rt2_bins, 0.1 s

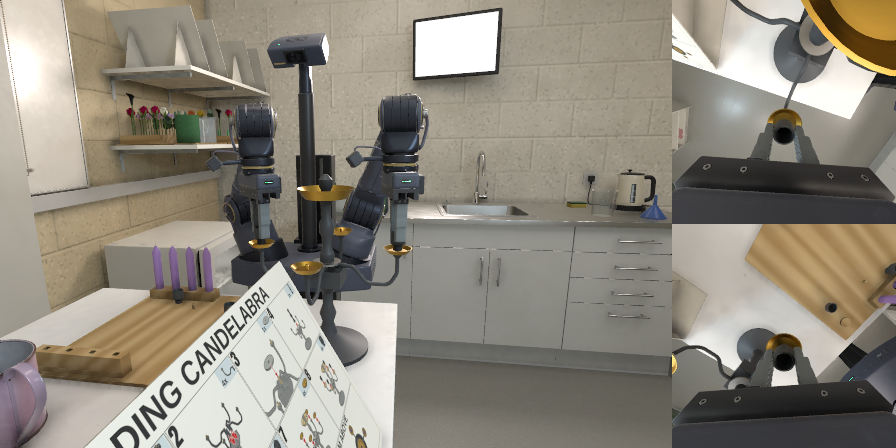R 530 32 1150, 0 0 -100, -75 -66 0, 28. L 543 317 1156, 0 0 -100, -97 -24 0, 28. Base. Camera 1299 324 1330, -97 -16 -20, -17 99 -1

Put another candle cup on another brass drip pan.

0 128 128 128 128 128 86 255 128 128 128 128 128 88 255 128 128 128
